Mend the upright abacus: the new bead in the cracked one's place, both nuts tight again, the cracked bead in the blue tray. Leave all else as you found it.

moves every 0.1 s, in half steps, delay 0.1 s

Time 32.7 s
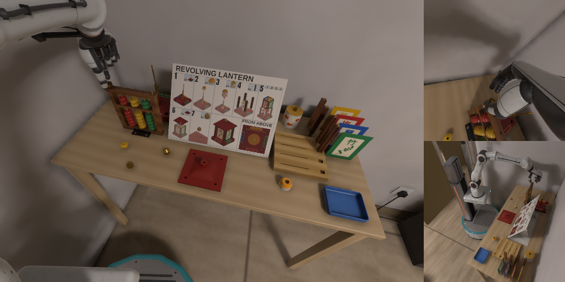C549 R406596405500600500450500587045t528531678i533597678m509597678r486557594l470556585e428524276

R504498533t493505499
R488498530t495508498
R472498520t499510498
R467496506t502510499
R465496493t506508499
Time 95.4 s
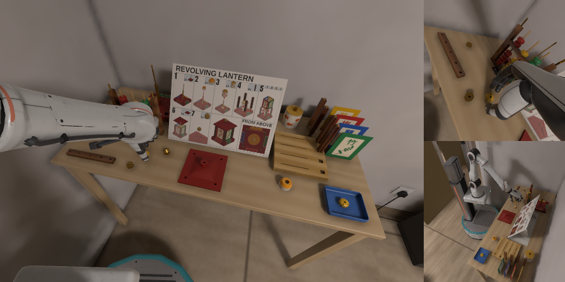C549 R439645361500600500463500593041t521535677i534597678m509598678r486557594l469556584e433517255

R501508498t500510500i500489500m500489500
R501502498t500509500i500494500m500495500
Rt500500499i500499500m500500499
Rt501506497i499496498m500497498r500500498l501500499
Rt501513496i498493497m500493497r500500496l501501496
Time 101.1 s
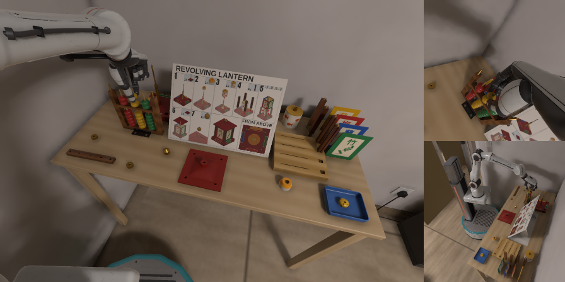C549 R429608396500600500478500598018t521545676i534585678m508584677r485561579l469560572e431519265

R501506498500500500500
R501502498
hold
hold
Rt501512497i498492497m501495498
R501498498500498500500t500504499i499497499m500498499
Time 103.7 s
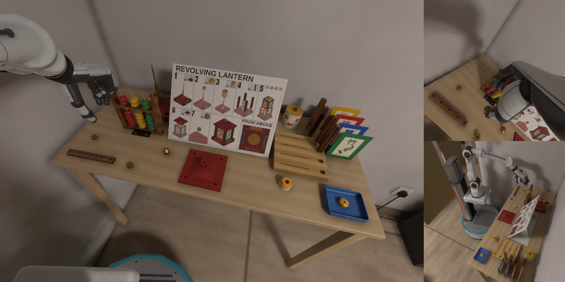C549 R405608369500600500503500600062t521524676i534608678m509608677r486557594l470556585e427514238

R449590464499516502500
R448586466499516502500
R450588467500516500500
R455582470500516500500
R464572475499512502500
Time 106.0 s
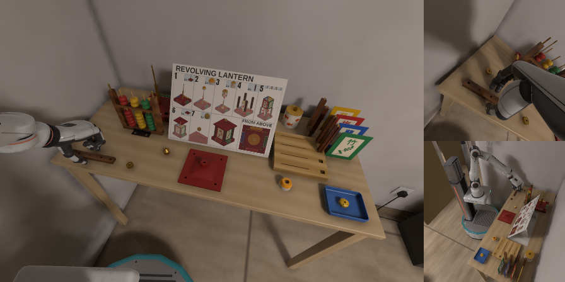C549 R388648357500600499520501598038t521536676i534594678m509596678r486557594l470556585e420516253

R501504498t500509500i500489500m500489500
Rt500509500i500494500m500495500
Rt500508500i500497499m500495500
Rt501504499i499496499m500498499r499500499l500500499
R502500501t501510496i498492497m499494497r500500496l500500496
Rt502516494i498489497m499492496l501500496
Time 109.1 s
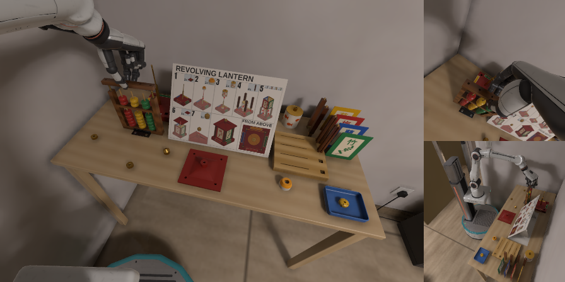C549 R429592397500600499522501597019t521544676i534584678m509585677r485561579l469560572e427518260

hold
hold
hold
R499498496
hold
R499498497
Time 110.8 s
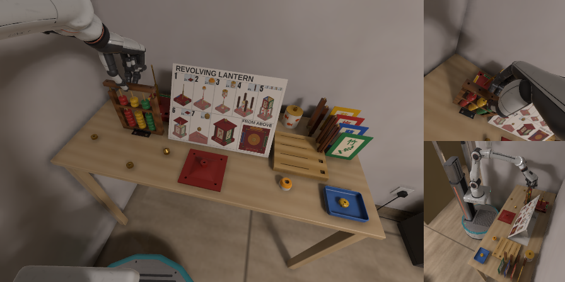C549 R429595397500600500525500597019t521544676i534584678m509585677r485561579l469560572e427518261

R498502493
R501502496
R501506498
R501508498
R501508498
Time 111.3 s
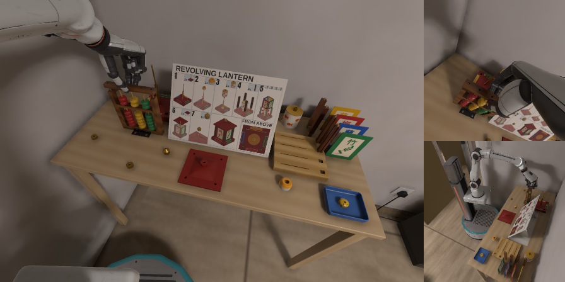C549 R429596397500600500525500597019t521545676i534584678m509585677r485561579l469560572e427518261

R501508498
R501510498
R501508498
R501508498
R501508498
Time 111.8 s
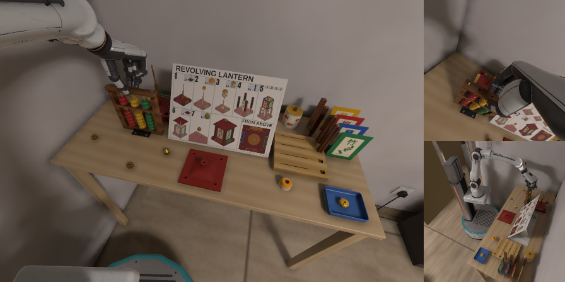C549 R429599397500600500525500597019t521545676i534584678m509585677r485561579l469560572e427518261

R501506498
hold
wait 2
Rt501509498i499495499m500496499
Rt499500500i500499500m500499500
Rt500499500i500501500m500501500
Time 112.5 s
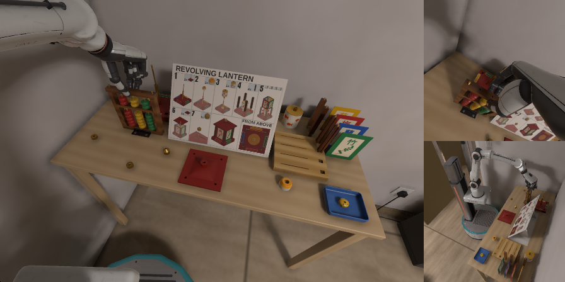C549 R429600397500600500525500597020t521544676i534584678m509586678r485561579l469560572e427518261

Rt500499500i500502500m500502500
Rt500499500i500502500m500502500
R501494496t500498500i500503500m500503500
R501480496t500492500i500511500m500509500r500498505l501498504
R501464498t501486500i500516499m500514500l500498504
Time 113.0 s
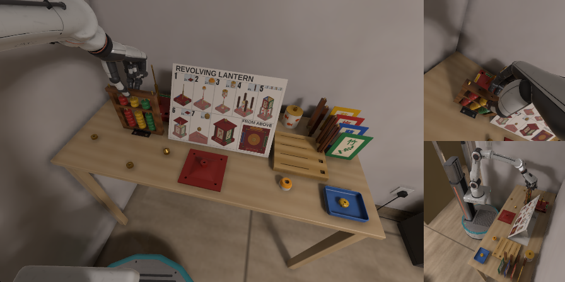C549 R429600397500600500525500597026t520541676i534588678m509589678r485561580l469560572e427518261

R501458498t501486500i500516499m500515500r501496506l501497508
R499458497t501493500r500498507l500499505
R484464491500494500500t500498500r500499506l500500504
R463468479500484500500r500501505l501500502
R437468469500476500500r500500503l501500502
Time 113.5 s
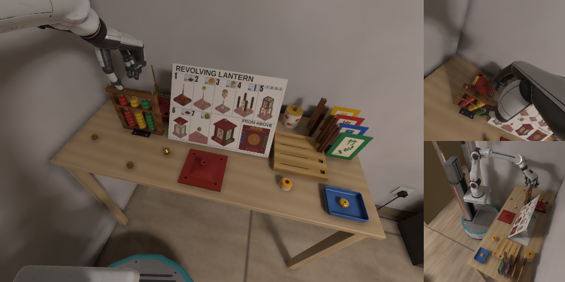C549 R428591396500600500524500597057t521527676i534606678m509605678r486557590l469557580e427517259

R420468461499470502500r500500503l501500502
R406478459499464502500l500500502
R401494461499464502500l500499502
R401518468497464501500
R406538471497464501500l501499501
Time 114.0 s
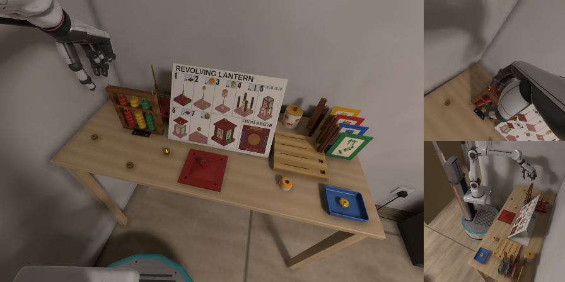C549 R403585386501600501492499600057t521527676i534606678m509606678r486557594l469556584e425516251

R420562476499464502500
R437576481499464504500
R453592489499464504500
R470602494499464504500
R484610497499466504500
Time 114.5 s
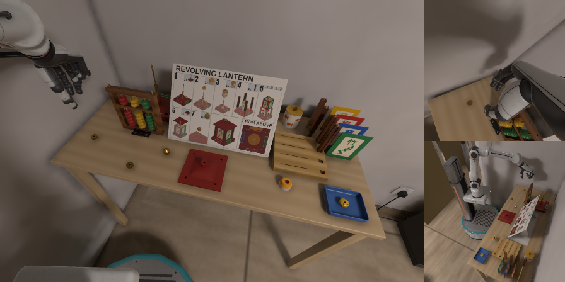C549 R385602381501600500462501592057t521527676i534606678m509606678r486557594l470555585e424516254

R494610500501466503500
R498608499501468503500
R502600501501472504500
R502588501501478503500
R502572501501486503500
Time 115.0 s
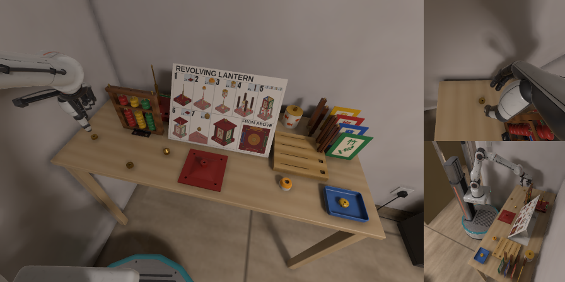C549 R382633381501600500433501574057t521527676i534606678m509606678r486557594l470555585e422521271

R503550499499494502500
R503532499500498500500
R503516499
hold
hold
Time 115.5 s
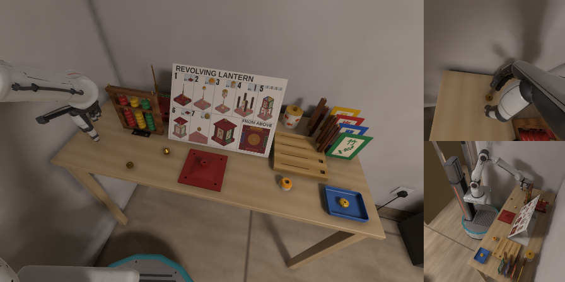C549 R382643382501600500430501571057t521527676i534606678m509606678r486557594l470555585e422524275

hold
R500508500501500503500t500505500i499496500m500495500
R502518501t500511500i499490500m500489500
R502520501t500511500i500489500m500488500
R503516499t500510500i500490500m500488500
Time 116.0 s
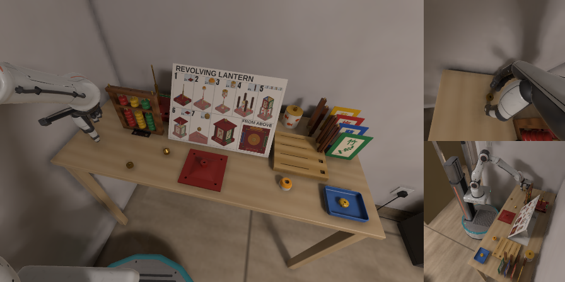C549 R382646382499600500430500571043t521535676i533599678m509598678r486557594l470555585e422524277

R501510498t500509500i500490500m500488500
R501504498t500509500i500489500m500489500
Rt500509500i500490500m500495500
R501498498500498500500t500503500i500496500m500496500
Rt500502499i499500500m499498499
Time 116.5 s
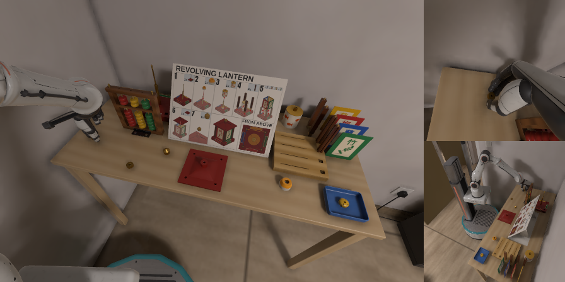C549 R382648382500600500430500571017t521546677i534585678m509584678r486557594l470555585e422525278

Rt501508497i499497498m499494497r500500497l500501497
Rt502515495i499494497m499492496r500500496l501500496
Rt502516495i499493498r500500496l501501496
R501494498t501516495i499492498m500492497r500500496l501501496
R503476499t501515496i498492498r500500496
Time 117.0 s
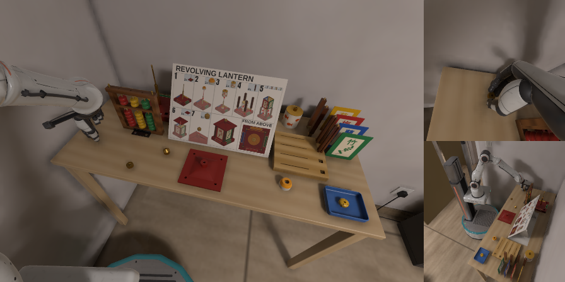C549 R382648382500600500429500571015t522548676i534585678m509582677r486557590l470556580e422525278

R503454499r500501496l500501497
R503432503502498501500r500501496l500501497
R506418508500494500500
R510402516500490500500r500501496l500501497
R511398518498488499500
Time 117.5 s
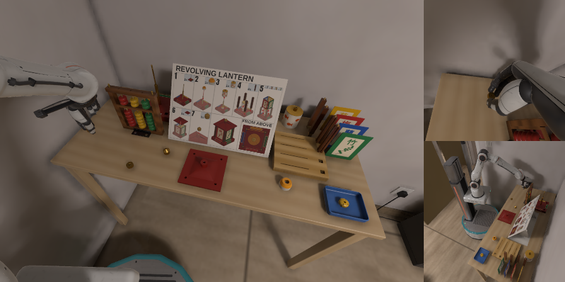C549 R382632384499600501427499568015t522548676i533585678m509582678r486558584l470558576e423522272

R512396521498488499500r499501497l500501497
R514394521498488499500
R518392523500488500500t500515495r499502498
R522394524499488502500
R536400526497486501500
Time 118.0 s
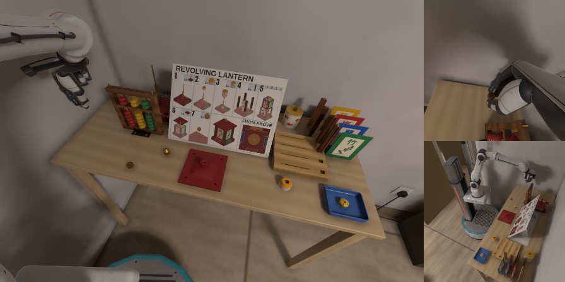C549 R386604390499600501420499559015t522548676i533585678m509582678r486559580l469559572e425522272

R549414529498486499500
R569440533498488499500
R578468532498490499500
R577494529498490499500
R560510522499492502500
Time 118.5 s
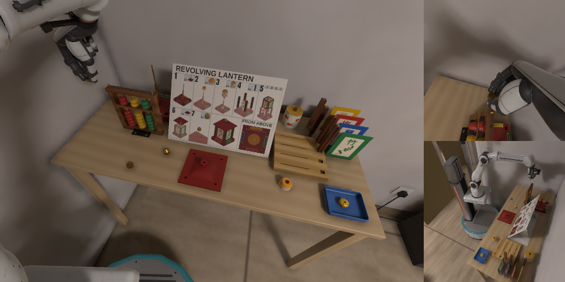C549 R402587398499600501413499550014t521548676i533585678m509582678r485560580l469559572e430528284

R534522513
R515522505
R504512499
R503502499501500498500
R501498498
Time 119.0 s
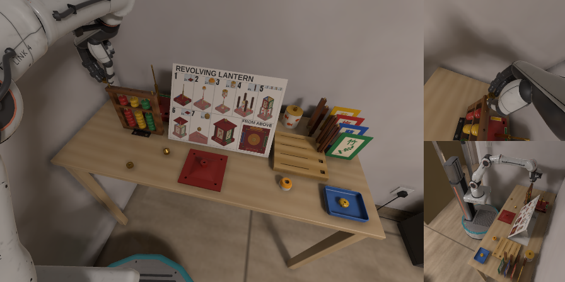C549 R408592401499600500412499547015t521548676i533585678m509582678r485560580l469559572e432530287

hold
hold
R503498499
R503500499499500497500
R503504499
R501506498
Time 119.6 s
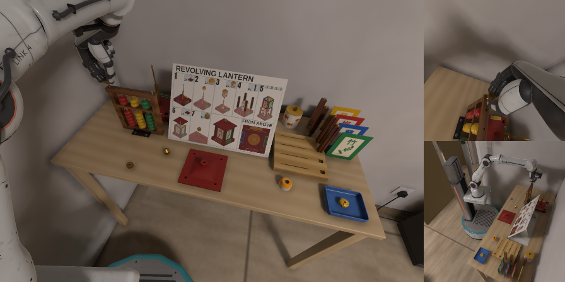C549 R409592401500600500412500547015t521548676i533585678m509582678r485560580l469559572e432530287

R501506498
R501506498
R501506498
R501506498
R501506498
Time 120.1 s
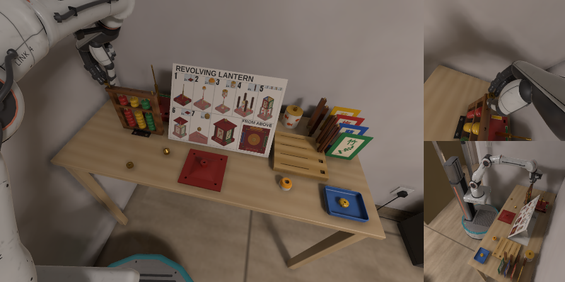C549 R409595401500600500412500547015t521548676i533585678m509582678r485560580l469559572e432530287

R501506498
R501504498
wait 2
Rt500507498i499496499m500496499
R501500498500498500500t500499500i500499500m500499500
Ri500501500m500501500
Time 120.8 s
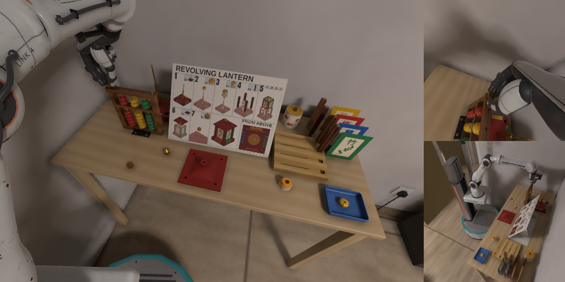C549 R408596401500600500412500547015t521547676i533585678m509582678r485560580l469559572e432530287

R501500496500500500500t500499500i500502500m500502500
R501498496500502500500t500499500i500503500m500503500
R499496502t500498500i500503500m500503500
R487496519t500491500i500509500m500512500r500500504l501498504
R477496532t500490500i500509500m500513500r500498505l500498504
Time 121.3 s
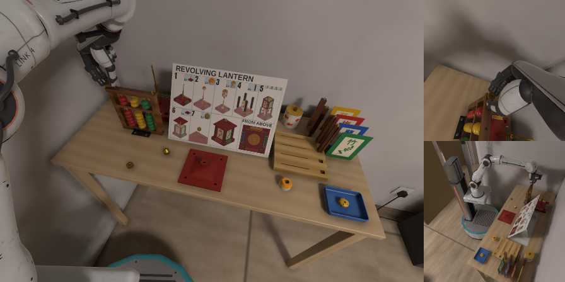C549 R408596402500600500412500547023t522543676i534589678m509586678r486560580l469559572e432532289

R481496513t499493500m500509500r501496506l501497508
R489496484t500499500r500498508l500499505
R485496470l501500505
R475498473t503503500r500501505l501500502
R468498487t504505499r500500503l501500502
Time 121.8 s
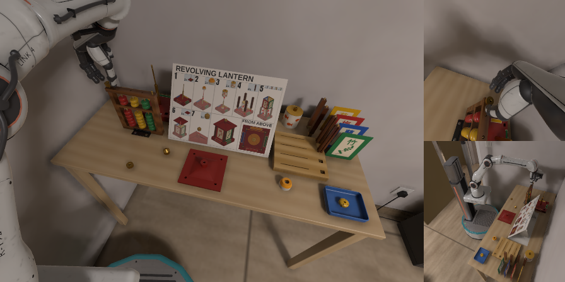C549 R404596403500600500412500547047t519529677i534597678m509597678r486557590l469556581e431531288

R465498503t503507499r500500503l500500502
R471498518t501509499l500500502
R484498529t498510498l500499502
R500498532t494509498
R515498530t491506499
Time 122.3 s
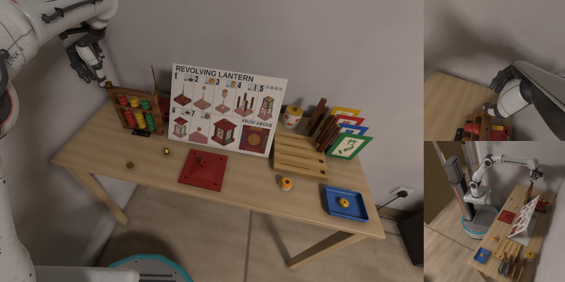C549 R396596405500600499412501548040t530535676i534597678m509597678r486557594l469556584e428534292

R531498521t490501500
R535498507t493497501l501500500
R536498493t494493502
R532498479t497490502
R519498468t501490502
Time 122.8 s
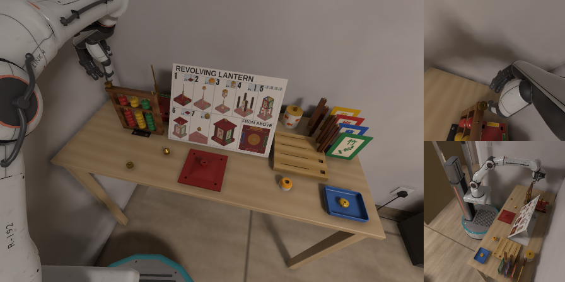C549 R404596408500600500412500547034t516542675i534597678m509597678r486557594l470555585e431534293

R504500463t504491501
R487500468t507494501
R476498475t508498501
R468498489t507502500
R465498503t505505500
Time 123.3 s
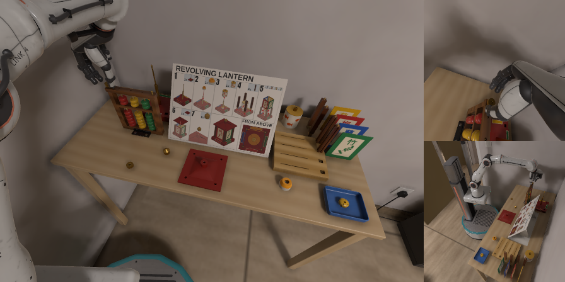C549 R402596401500600500412500547049t521527677i534597678m509597678r486557594l470555585e430530287

R472500516t502508499
R485498527t499510499
R500498532t495510499
R515498532t491508499
R530498525t488504499
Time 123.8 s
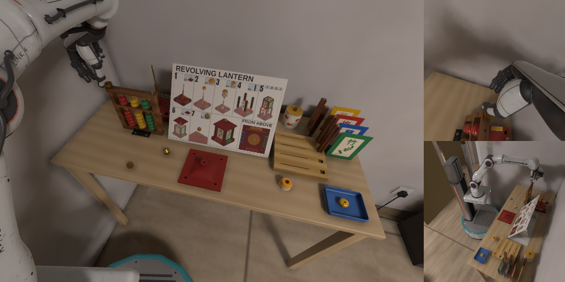C549 R397596406500600499412501548038t531538676i534597678m509597678r486557594l470555585e428535293

R537498508t490498500
R537498491t493494500
R534498480t496490501
R518498470t500489502
R505500466t503490502
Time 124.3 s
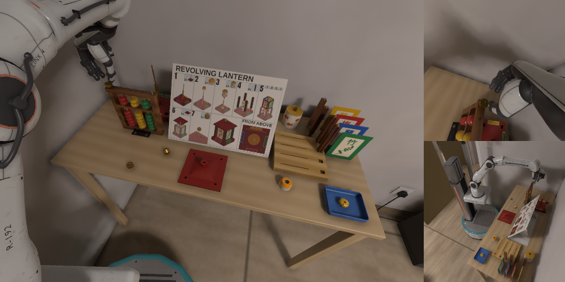C549 R405596407500600500412500547036t515540675i534597678m509597678r486557594l470555585e431533291

R490500467t506492502
R476502475t508497501
R468500489t507501501
R466498501t505504500
R474498517t503508499
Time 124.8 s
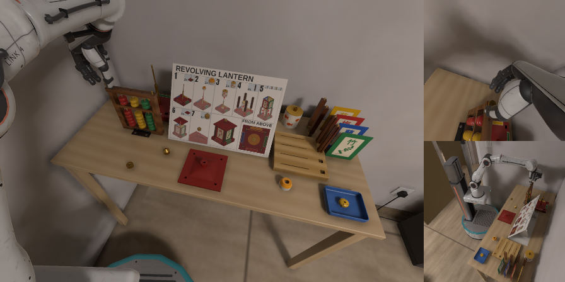C549 R400596401500600500412500547051t522524678i534597678m509597678r486557594l470555585e429530287

R482500528t500511499
R498500531t495512498
R515500530t491510499
R532500525t488506499
R539498511t490499500
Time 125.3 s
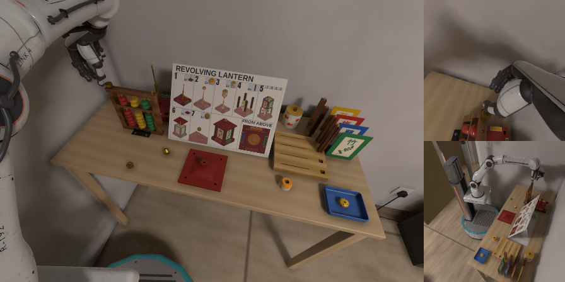C549 R398596408500600499412501548034t525541676i534597678m509597678r486557594l470555585e429536294

R536498493t493494500
R532498479t496490501
R519498468t500490502
R507500466t503490502
R499500477t506493502
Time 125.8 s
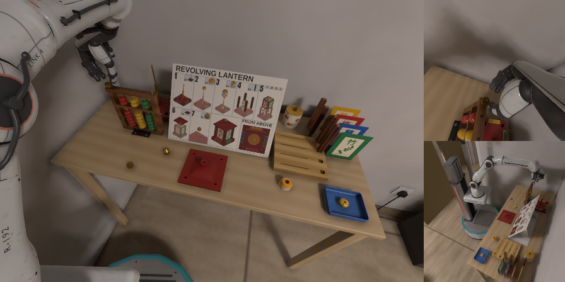C549 R405596405500600500412500547040t513536676i534597678m509597678r486557594l470555585e431532289

Rt508497501
Rt507500501
R501498498t505502500
R499498496t503504500
R489498488t502505499
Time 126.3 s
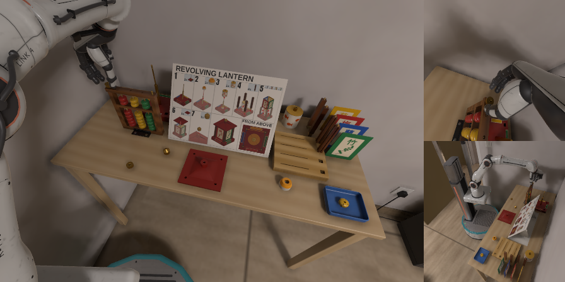C549 R405596403500600500412500547046t522530677i534597678m509597678r486557594l470555585e431531288

R478498484t501505499
R469496492t501506499
R467496504t500507499
R474498517t498508499
R485500527t496509499
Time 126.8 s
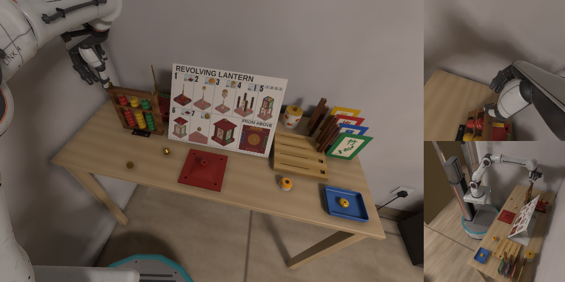C549 R398596402500600499412501548044t526531677i534597678m509597678r486557594l470555585e428531288

R500500532
R515500532t491505499
R529500522t491500499
R535498507t494496500
R534496492t496493501
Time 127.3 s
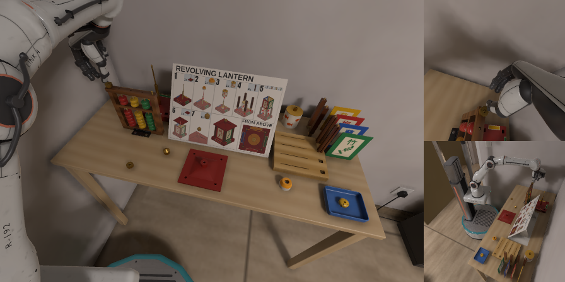C549 R400596409500600499412501547032t520544675i534597678m509597678r486557594l470555585e430536295

R530498480t499491501
R519500468t502490502
R506500464t504491502
R488500467t507494502
R475500475t507498501
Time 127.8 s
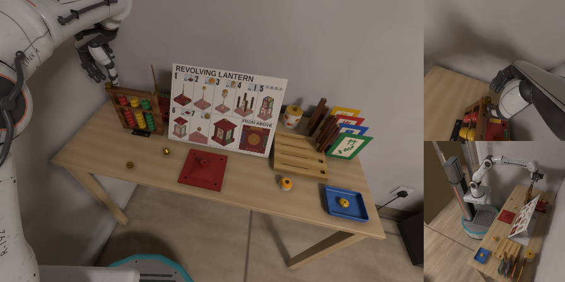C549 R405596403500600500412500547045t516531677i534597678m509597678r486557594l470555585e431531288

R466500489t506502500
R464498501t504505499
R471498518t501507499
R484498529t499508499
R500500534t495508499
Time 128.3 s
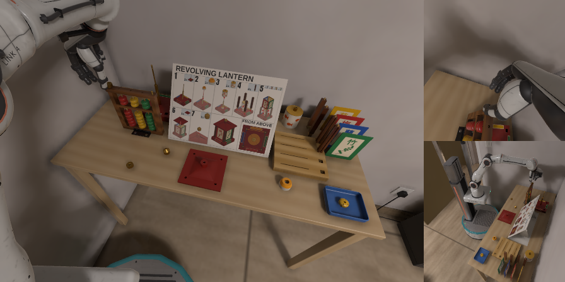C549 R397596403500600499412501548045t528531677i534597678m509597678r486557594l470555585e428532290

R514500534t492507499
R531500527t488507499
R542500518t482507499
R545500504t477503500
R545500492t473499500
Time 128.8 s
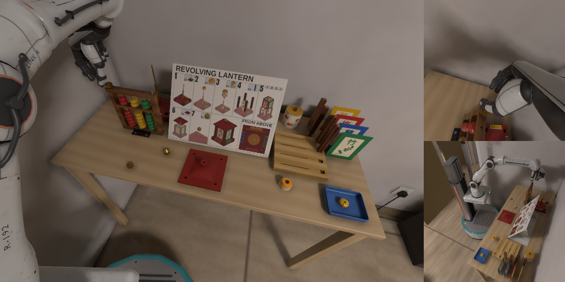C549 R400596407499600498413500549034t543541675i534597678m509597678r486557594l470555585e430535293

R538500481t469493501
R525498475t467485502
R510496476t468477503
R506498481t466473502
R527504494t469471502
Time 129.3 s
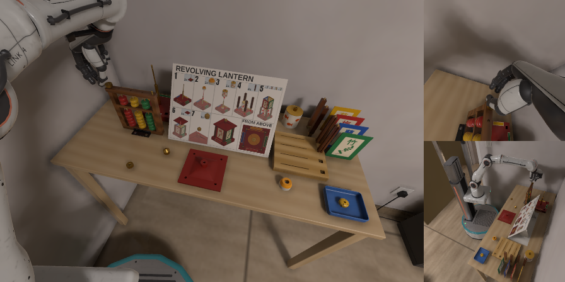C549 R401596401499600499413499549023t525552672i534597678m509597678r486557594l470555585e430529286

R555506505t473469501
R559506511t474463502
Rt471461502
R508508502t503495501
Rt521514502
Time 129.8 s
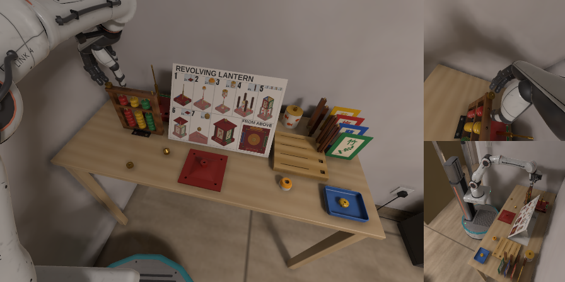C549 R409597401500600500412500548057t497519674i534597678m509597678r486557594l470555585e432530287

Rt522516502i500497500m500497500
Rt514516500i500492500m500492500
R501498498500498500500t505514500i500488500m500488500
R499498497t502512500i500488500m500488500
R499498497500500500500t501510500i500494500m500495500
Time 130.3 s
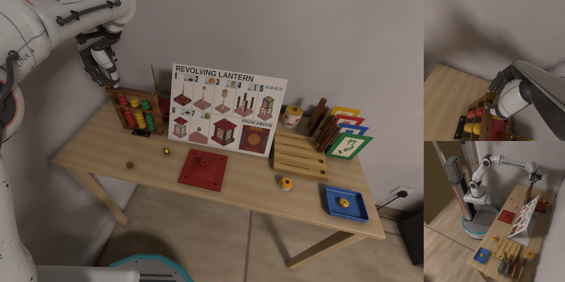C549 R408597401500600500412500547026t521540677i534587678m509587678r486557594l470555585e432530287

Rt500504500i500499500
Rt501504498i499497498m500498498r500500498l500500499
Rt501512495i498492497m500493496r500500496l500500496
Rt502521493i498488496m499489495r500500496l501500496
Rr500500496l501501496
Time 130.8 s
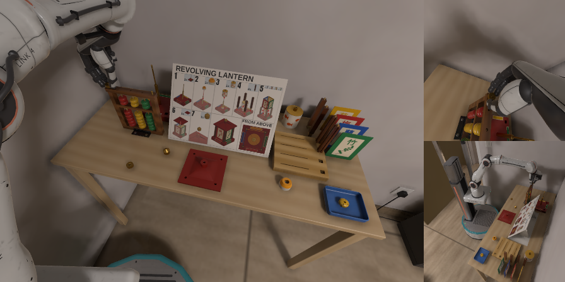C549 R408597401500600500412500547016t521546675i533583677m509583677r486557591l470555582e432530287

Rt502521493i498489496m499489496r500500496l501501496
Ri498489496r500500496
Rr500501496l500501497
Rr500501496l500501497
R501494498
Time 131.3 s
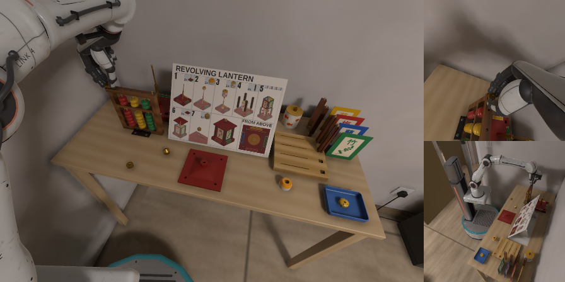C549 R408597401500600500412500547014t521547675i534582677m508582677r486557585l470557577e432530287

Rr499501496l500501497
hold
hold
R501494498500514500500r500502498l500501499
R501494498500530500500
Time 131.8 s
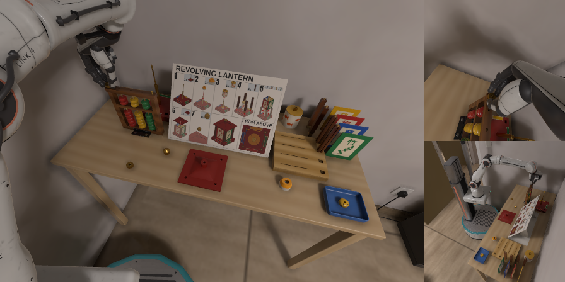C549 R408597401500600499412500548014t521547675i534582677m508582677r486558581l469558573e432529286

R501494498502536501500
R501494498503536499500r500502499
R501494498503534499500
R501494498503534499500
R501494498502536501500
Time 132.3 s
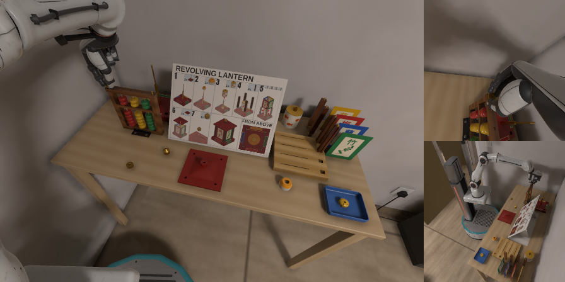C549 R408597401500600499433500574014t521547675i534582677m508582677r486561579l469559572e430524276

R499494497502536501500
R499494497503534499500
R499494497501534498500
R499494497501536498500
R499494497501536498500
